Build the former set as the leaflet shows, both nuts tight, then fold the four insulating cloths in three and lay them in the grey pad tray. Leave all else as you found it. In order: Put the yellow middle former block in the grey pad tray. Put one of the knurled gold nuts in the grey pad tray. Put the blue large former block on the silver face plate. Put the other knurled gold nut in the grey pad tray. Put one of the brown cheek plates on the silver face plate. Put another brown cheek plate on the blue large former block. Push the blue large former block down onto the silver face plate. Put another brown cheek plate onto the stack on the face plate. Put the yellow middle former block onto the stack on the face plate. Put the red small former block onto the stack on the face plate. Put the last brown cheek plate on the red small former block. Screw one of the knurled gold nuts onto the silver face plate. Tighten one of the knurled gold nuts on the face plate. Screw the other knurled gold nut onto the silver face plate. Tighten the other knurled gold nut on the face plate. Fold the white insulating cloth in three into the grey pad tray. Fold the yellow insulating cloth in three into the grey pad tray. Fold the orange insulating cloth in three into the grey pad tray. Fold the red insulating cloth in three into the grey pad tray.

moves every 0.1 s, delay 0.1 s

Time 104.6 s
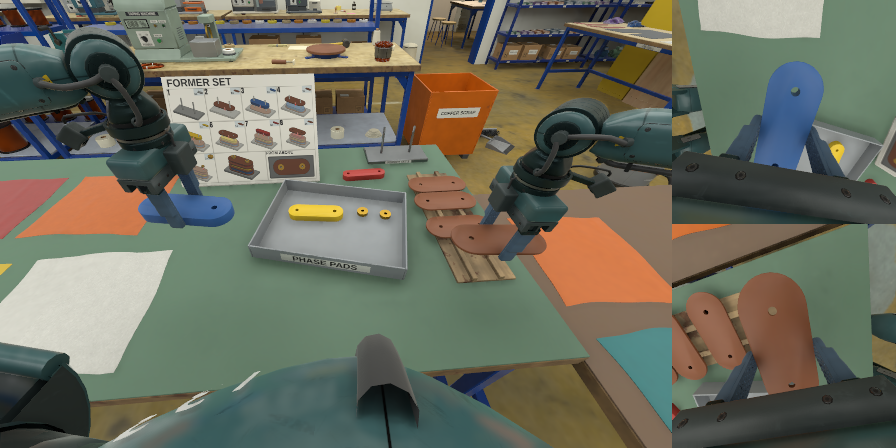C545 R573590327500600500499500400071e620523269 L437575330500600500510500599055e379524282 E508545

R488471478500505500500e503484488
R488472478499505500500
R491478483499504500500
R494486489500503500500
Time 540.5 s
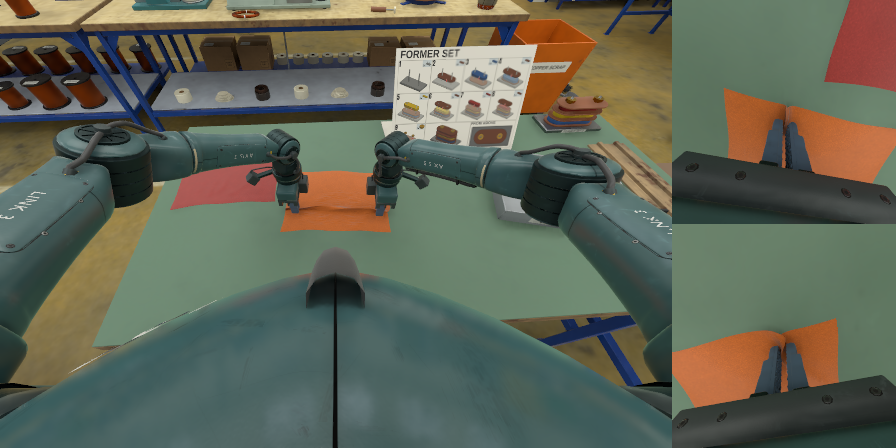C555 R530644360499600500496500400009e576563307 L471645362500600500504500600004e429556310 E500555

hold
hold
R501503500500500499496
hold
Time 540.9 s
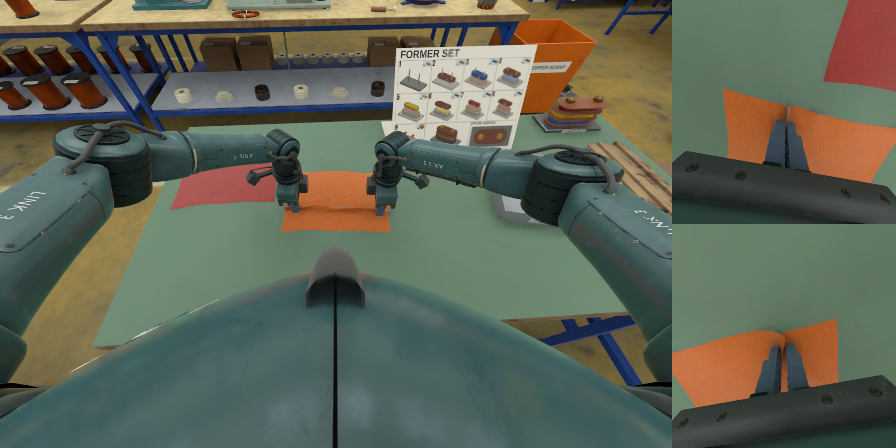C555 R530644360499600500496500400009e576563307 L471645362500600501504499600001e429556310 E500555

L499503500499500500508
hold
hold
R501503501500500500496
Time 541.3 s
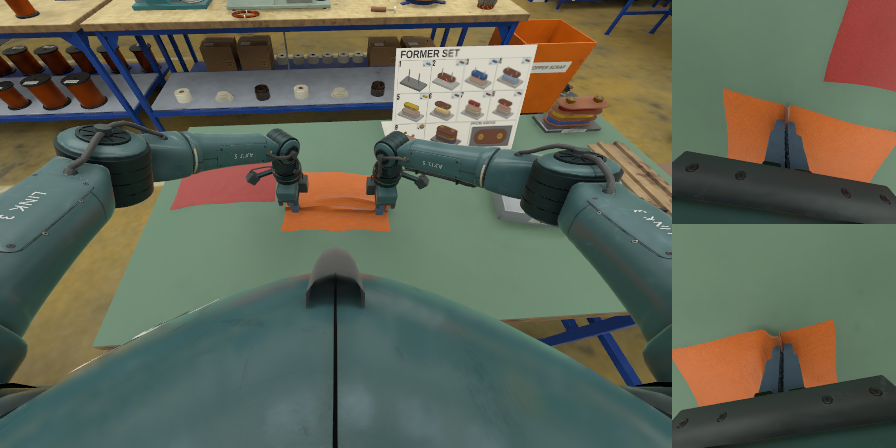C555 R530644360500600500496500400002e576563307 L471645362500600500504500600002e429556310 E500555

hold
R501503500
R501503500500500500508
hold
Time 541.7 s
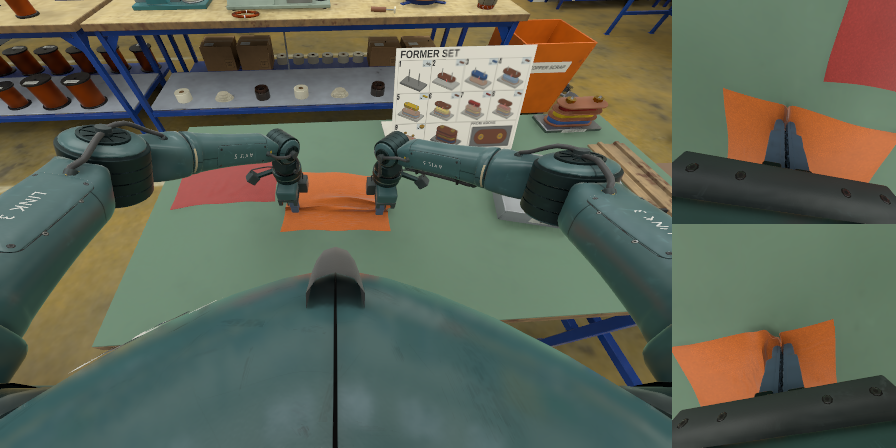C555 R530644360500600500497500400002e576563307 L471645362500600500504500600002e429556310 E500555

R501502500500501500504 L499502500500500500504
R501497501 L499496500
R501490501 L499489501
R501480503 L500480502
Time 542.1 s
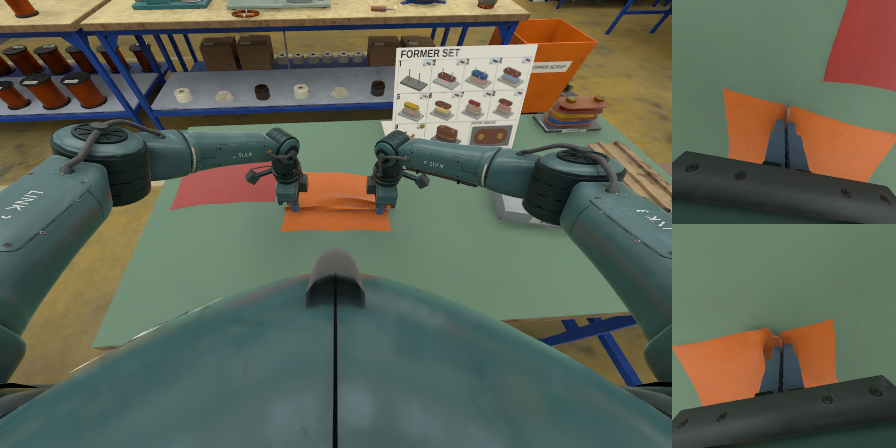C555 R530643360500600500496500400002e576562306 L471644362500600500504500600001e428555310 E500555

R501475504 L500475503
R501473505 L500473505
R500474505 L500474506
R500473505 L499474505
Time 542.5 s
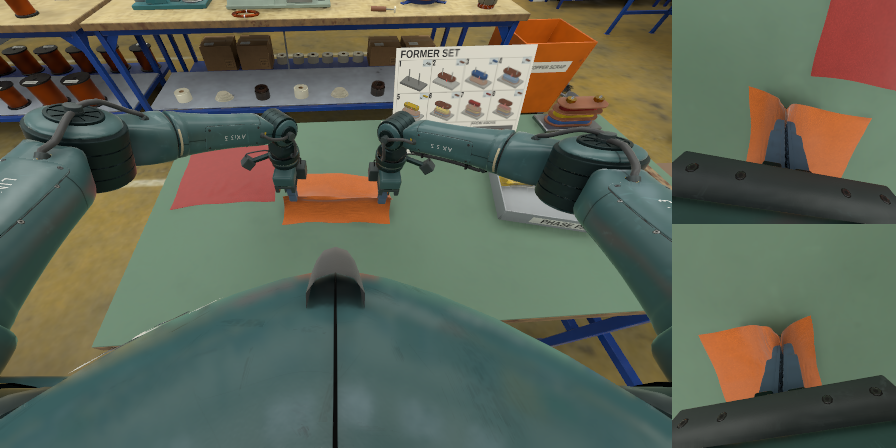C555 R530632362500600500496500400002e579558307 L471633364501600500504500600001e426550311 E500555

R500473505 L500473504e498482502
R500473504 L500473504
R501474503 L500474503
R501474501 L500474501
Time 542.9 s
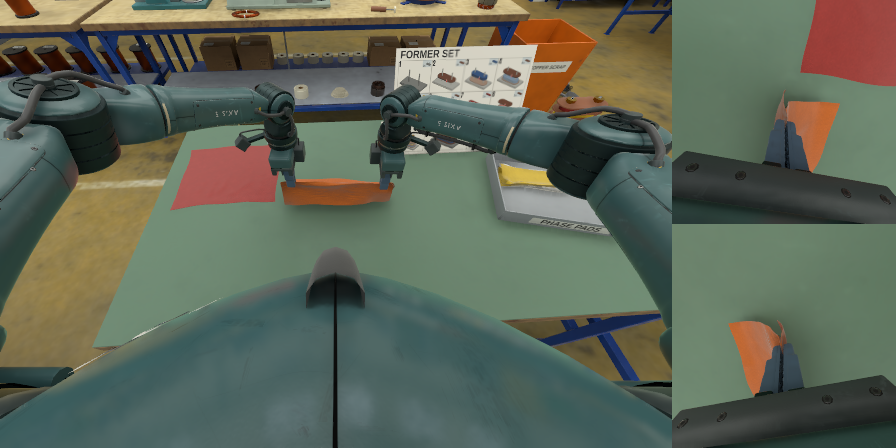C555 R530621364500600500496500400002e580552308 L471621366501600500504500600001e425543312 E500555

R500473500 L499473500
R500474499 L499474499
R500474499 L500474498
R500474498 L500473498
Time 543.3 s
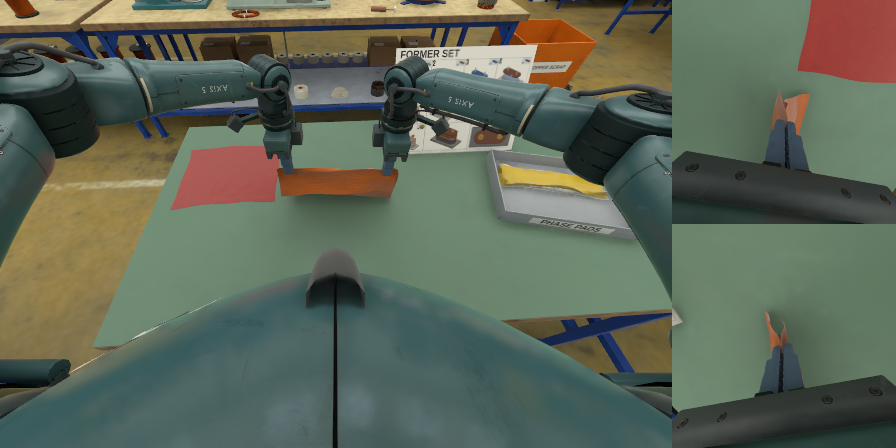C555 R530610364500600500496500400002e582546309 L471611366501600500504500600001e422537311 E500555

R500473498 L499473498500500501500
R500473498 L500473498
R500474498 L500473498
R500474498 L500474497
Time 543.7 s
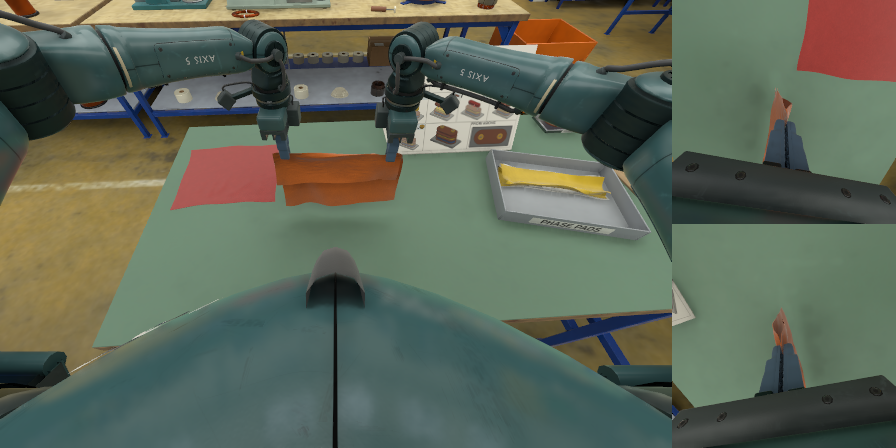C555 R530597363500600500496500400002e583541309 L471597365500600500504500600001e421530311 E500555

R500474498 L499475498
R500480498 L499480499
R500487499 L500487499
R501493500 L500493499
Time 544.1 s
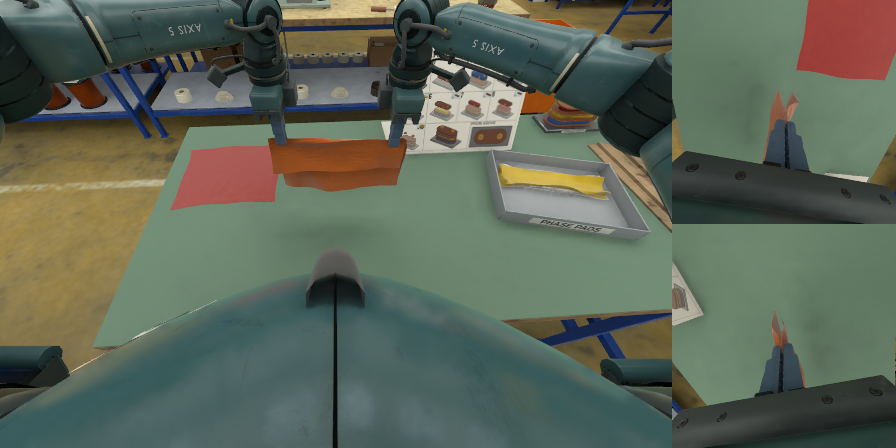C555 R530587362500600500496500400002e584536309 L471588364500600500504500600001e419525310 E500555

L500498500
R500500500
hold
hold
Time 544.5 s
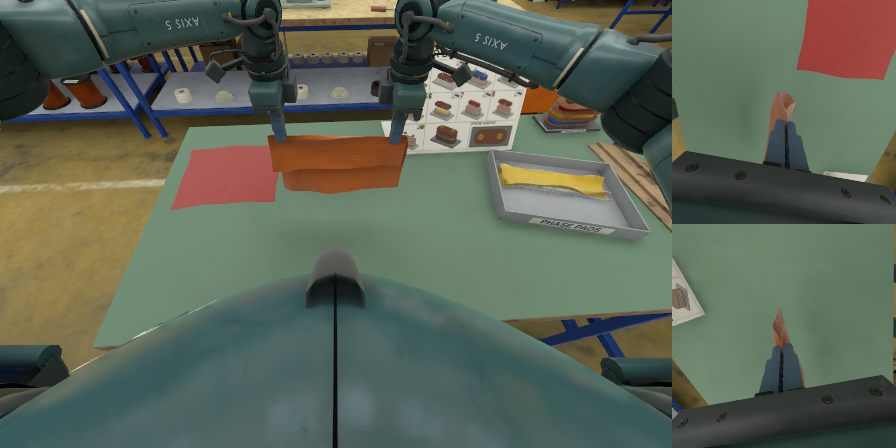C555 R530586362500600500496500400002e584535309 L471586364500600500504500600001e419524310 E500555

hold
hold
hold
B501497499
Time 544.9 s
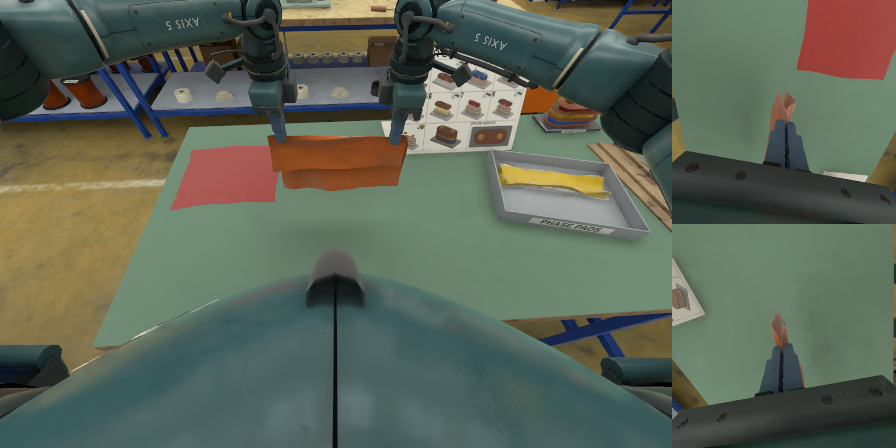C555 R530586362500600500496500400002e584535309 L471586364500600500504500600001e419525310 E500555

B501494499
B501492498
B502489497
B503486497
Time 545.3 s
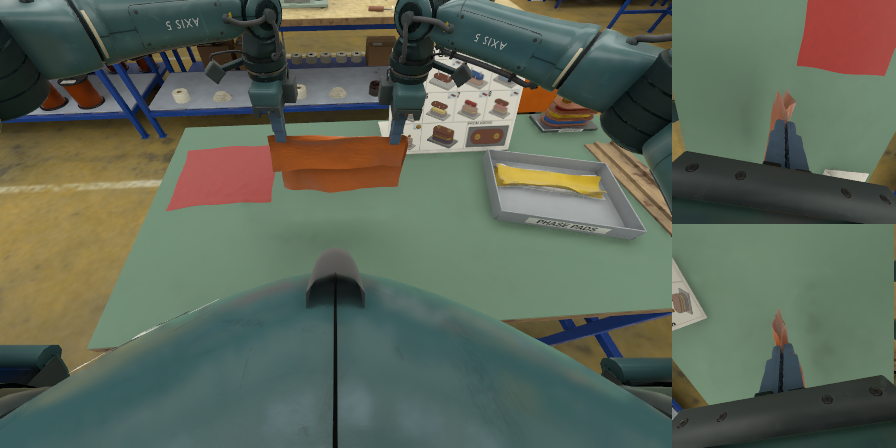C555 R530586362500600500496500400002e584535309 L471587364500600500504500600001e419525309 E500555

B503484497
B504483496
B504480495
B504478494
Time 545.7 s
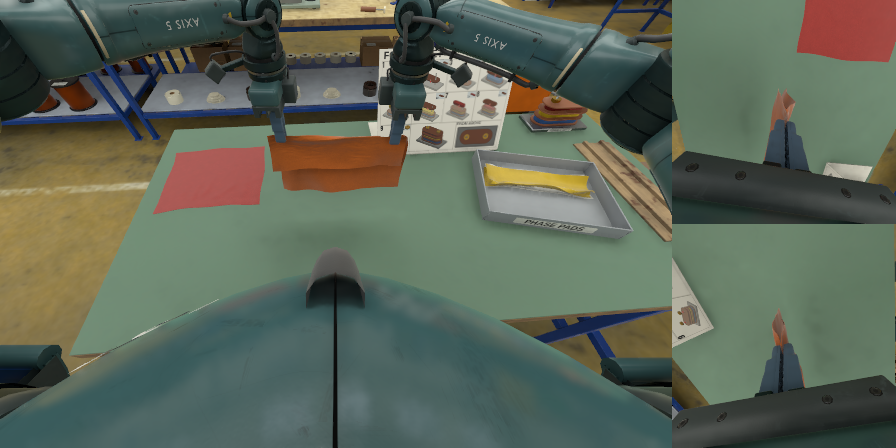C555 R530586362500600500496500400002e583535309 L471586364500600500504500600001e418525309 E500555

B505476494
B506473494
B506471494
B506470493
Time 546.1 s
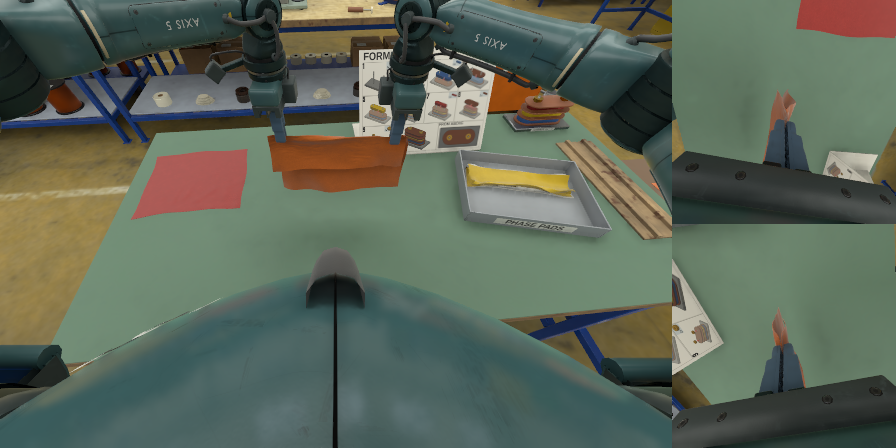C555 R530586362500600500496500400002e582535308 L471587364500600500504500600001e418525309 E500555

B506468492
B506467492
B507466492
B507464491
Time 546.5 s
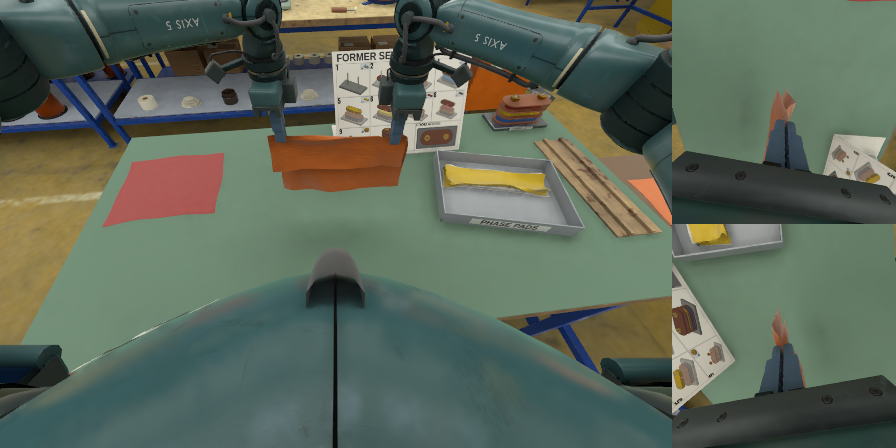C555 R530586362500600500496500400002e582535309 L471586364500600500504500600001e417525309 E500555

B507463491
B507463491
B507463491
B508461491
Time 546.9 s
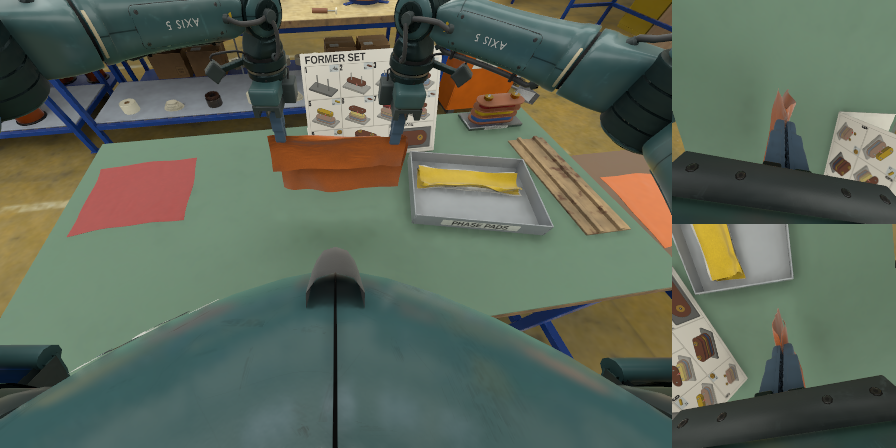C555 R530586362500600500496500400002e582535309 L471586364500600500504500600001e417525309 E500555

B508461491
B508460491
B508460491
B508461491
